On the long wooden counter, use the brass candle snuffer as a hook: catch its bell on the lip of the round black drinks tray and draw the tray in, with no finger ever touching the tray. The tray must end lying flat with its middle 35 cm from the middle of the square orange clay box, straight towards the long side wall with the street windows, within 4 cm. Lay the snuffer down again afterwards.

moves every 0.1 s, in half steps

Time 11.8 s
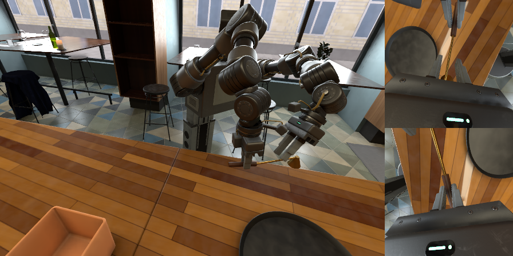C533 R545607353513599500503499400015e542512413 L572597355450584479502526597032e615542440

R480516482500512502500 L550450501
R458532460502524504500 L552452495
R442546448502534504500e486534445 L535468492e500498502
R440548444502536504500e486540443 L514488495e498502498
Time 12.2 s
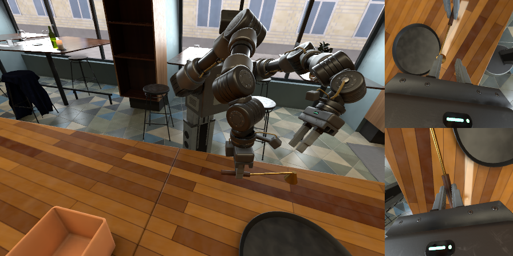C533 R538613346510599499487501401015e540516406 L581589354449584479502526597032e617539441

R441546450501534506500 L500500498500500500500e498504498
R441542452501534506500 Le500502498
R441542456501534506500 L500498504
R441544456503534506500
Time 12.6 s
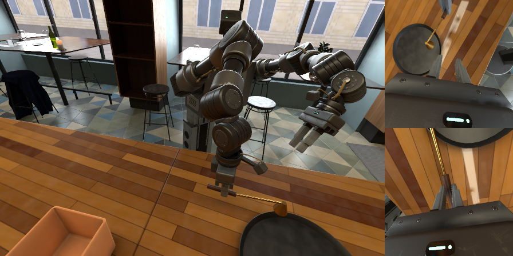C533 R526622336506600498464501407015e536523395 L581589354450584478502526596032e616539441

R439544456502534504500
R444542460502532504500
R461528474500522502500
hold
